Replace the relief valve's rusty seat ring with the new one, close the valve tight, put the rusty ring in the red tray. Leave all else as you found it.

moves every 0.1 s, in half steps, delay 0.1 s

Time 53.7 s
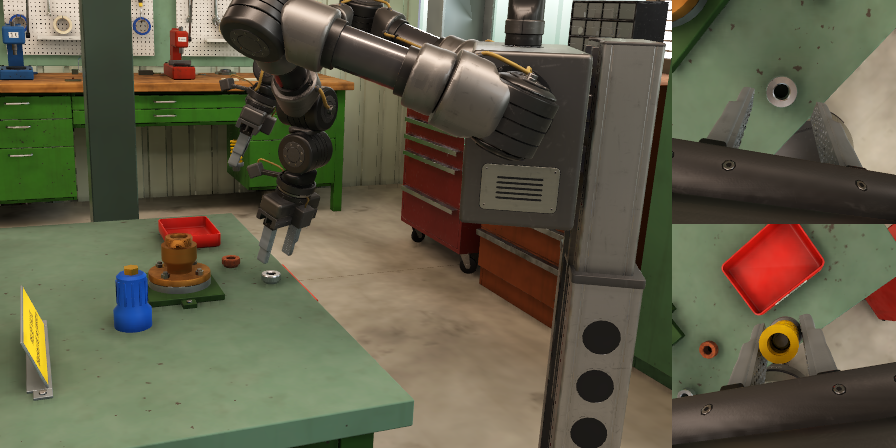C515 R448583658460592502505500600031e513507703 L476613591475595520562500578055e475505536

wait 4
L500500500
hold
hold
L497508500
L494520501
L491534505
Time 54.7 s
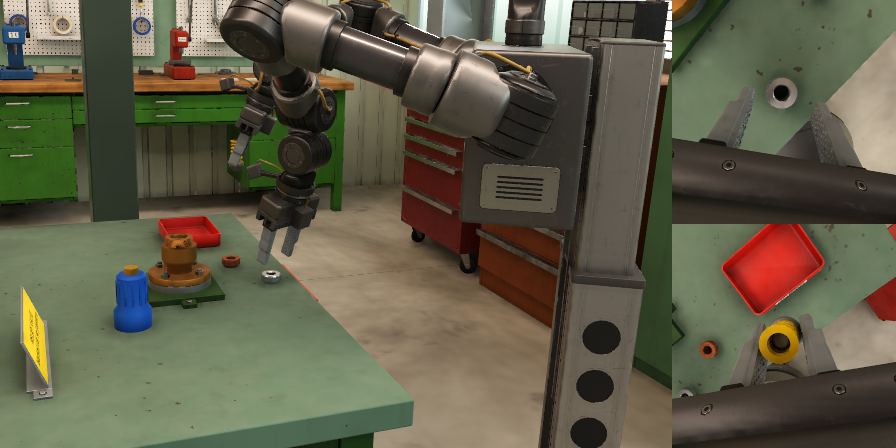C515 R449583658460592502505500600031e513507703 L475615592475595520562500579055e475507536

L489542507
L489538507
L492526504
hold
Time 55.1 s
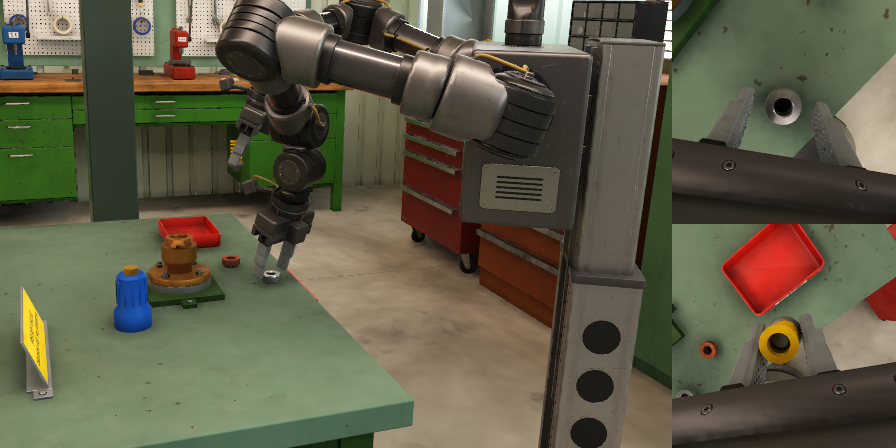C515 R448583658461592502505500600031e513507703 L473623593475595519562500579055e473514537

hold
hold
L500500500500500500460
L500500500500500500460
L500500500500500500460
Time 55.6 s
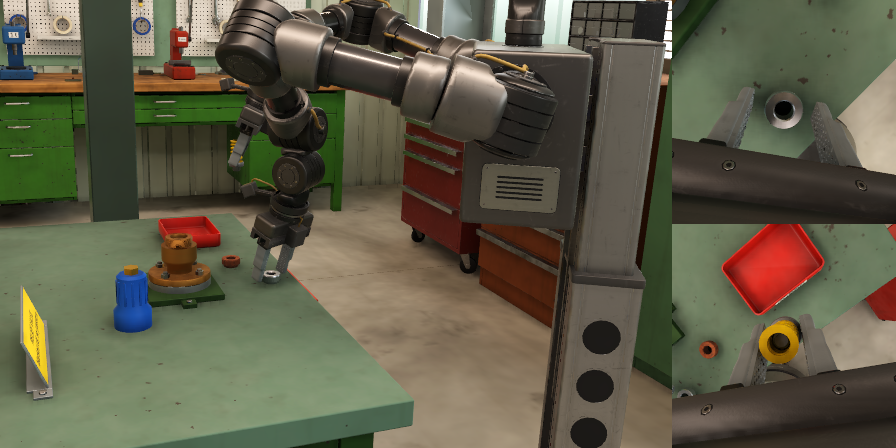C515 R448583658460592502505500600031e513507703 L473623593475595519562500579044e473514537

L500500500500500500463
hold
hold
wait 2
L502490501
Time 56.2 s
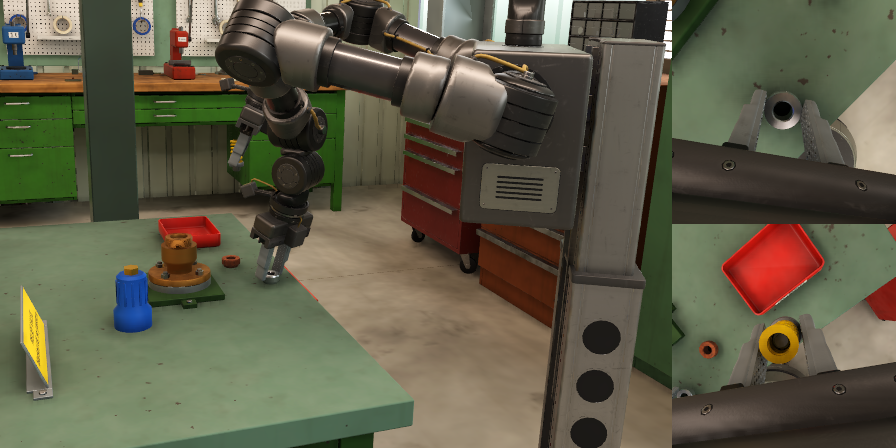C515 R448583658460592502505500600031e513507703 L473623593475595519562500579034e473514537

L500478500
L496458499500498500500
L488440496500494500500
L469424488500492500500e517436473
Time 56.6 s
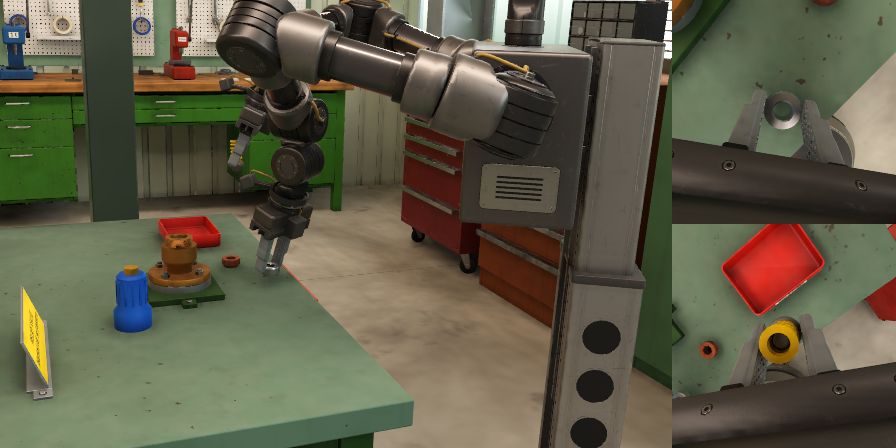C515 R448583658461592502505500600031e513507703 L472616593475595519561500580034e474508536

L450420480500488500500e517436460
L432426476500486500500e515448456
L422436473500482500500e512462456
L412446469500480500500e510472462
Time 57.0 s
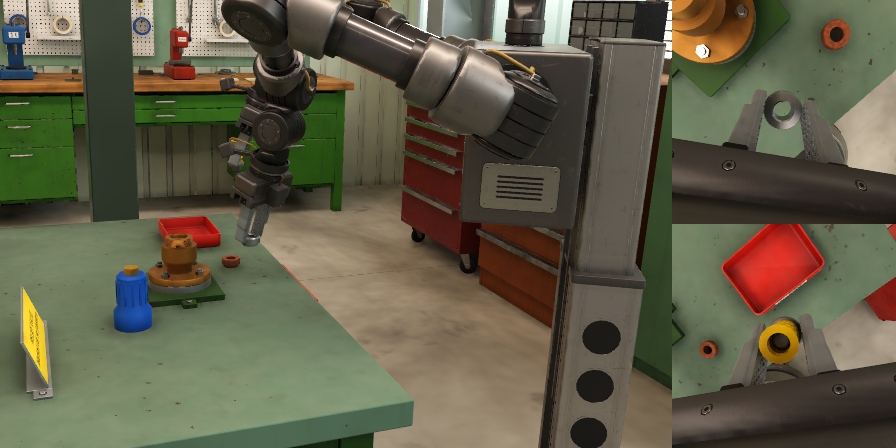C515 R448583658460592502505500600031e513507703 L460601588474595517553500585034e477498527

L407454468500480500500
L406464467500484503500
L410476468500488503500
L425492472500490503500
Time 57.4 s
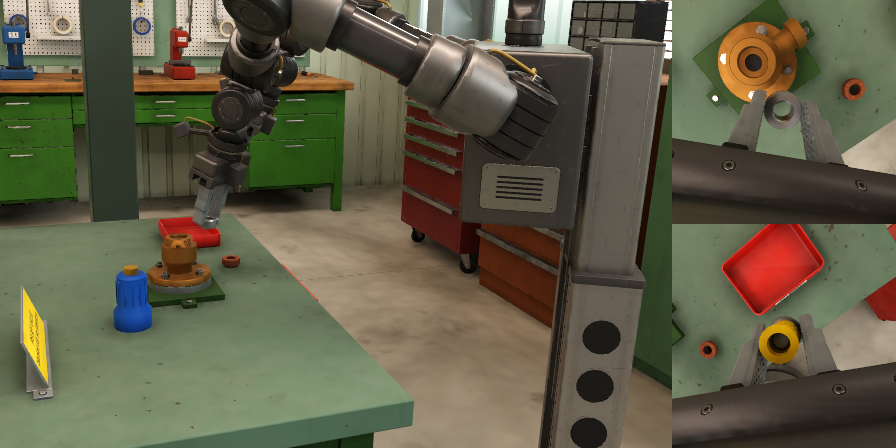C515 R448583658460592502505500600031e513507703 L441594582471595514543500590034e478496522

L442506479500492500500
L468516489e488530493
L488518496e488530493
L500512500
